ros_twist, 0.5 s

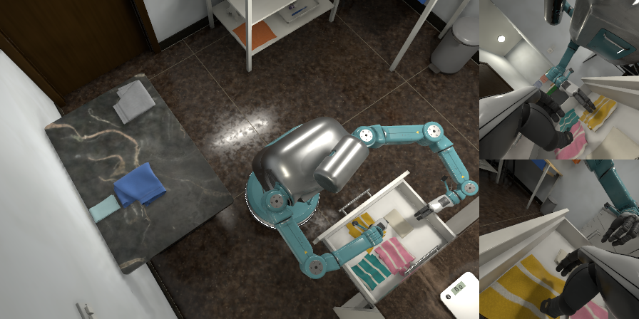R 483 123 685, -1 0 -100, 1 100 0, 60, tips 15 9 125, 21 84 125, 4 84 125. L 552 301 782, -2 -50 -87, 5 86 -50, 30, tips 15 -24 124, 21 -69 125, 4 -70 125. Base. Camera 409 -541 2409, -32 19 -93, 58 82 -3

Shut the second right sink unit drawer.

right_twist: {linear: {x: 0.082, y: -0.119, z: 0.107}, angular: {x: -0.10, y: -0.01, z: -0.18}}
right_gripper: {position: 0.060}
right_thumb: {thumb_x: 0.000, thumb_y: 0.000, thumb_z: 0.000}
right_index: {index_x: 0.000, index_y: 0.000, index_z: 0.000}
right_middle: {middle_x: 0.000, middle_y: 0.000, middle_z: 0.000}
left_twist: {linear: {x: 0.000, y: 0.000, z: 0.000}, angular: {x: 0.00, y: 0.00, z: 0.00}}
left_gripper: {position: 0.030}
left_thumb: {thumb_x: 0.000, thumb_y: 0.000, thumb_z: 0.000}
left_index: {index_x: 0.000, index_y: 0.000, index_z: 0.000}
left_middle: {middle_x: 0.000, middle_y: 0.000, middle_z: 0.000}
cmd_vel: {linear: {x: 0.000, y: 0.000}, angular: {z: 0.000}}
